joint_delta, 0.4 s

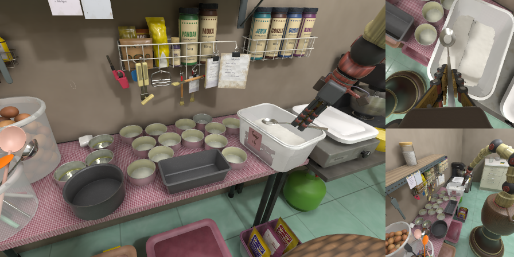R joints 43 10 50 79 31 37 -100, 528 -343 945, 31 14 -94, 54 -84 5, 9. Torso joints 265. Camera 93 225 1302, 79 -30 -54, -34 -94 2

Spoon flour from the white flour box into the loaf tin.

R435536429510260518870491
